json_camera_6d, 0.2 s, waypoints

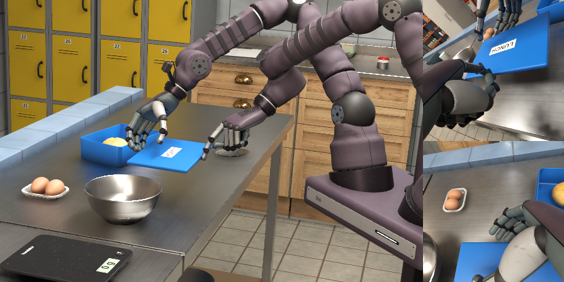R -168 3 1823, -11 88 -46, -84 16 52, 70, tips 15 -1 139, 21 84 141, 4 84 141, -12 86 136, -28 88 120. L 54 47 1842, -16 96 24, 93 7 36, 0, tips 34 -88 106, 29 -116 140, 6 -31 67, -9 -29 61, -21 -31 56. Camera 649, 5 -96 -28
{"right": {"position": [-0.168, 0.003, 1.823], "rotation": [-0.529, -0.444, -0.723, -0.841, 0.159, 0.518], "gripper": 0.070, "thumb": [0.015, -0.001, 0.139], "index": [0.021, 0.084, 0.141], "middle": [0.004, 0.084, 0.141], "ring": [-0.012, 0.086, 0.136], "little": [-0.028, 0.088, 0.120]}, "left": {"position": [0.054, 0.047, 1.842], "rotation": [-0.331, -0.285, 0.900, 0.929, 0.067, 0.363], "gripper": 0.000, "thumb": [0.034, -0.088, 0.106], "index": [0.029, -0.116, 0.140], "middle": [0.006, -0.031, 0.067], "ring": [-0.009, -0.029, 0.061], "little": [-0.021, -0.031, 0.056]}}

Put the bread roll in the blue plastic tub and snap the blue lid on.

{"right": {"position": [-0.194, -0.012, 1.859], "rotation": [-0.554, -0.449, -0.701, -0.821, 0.155, 0.549], "gripper": 0.070, "thumb": [0.015, -0.001, 0.139], "index": [0.021, 0.085, 0.141], "middle": [0.004, 0.084, 0.140], "ring": [-0.012, 0.083, 0.136], "little": [-0.028, 0.085, 0.120]}, "left": {"position": [0.027, 0.033, 1.867], "rotation": [-0.233, -0.288, 0.929, 0.957, 0.098, 0.271], "gripper": 0.000, "thumb": [0.034, -0.088, 0.106], "index": [0.033, -0.124, 0.137], "middle": [0.006, -0.032, 0.067], "ring": [-0.009, -0.030, 0.061], "little": [-0.021, -0.031, 0.056]}}
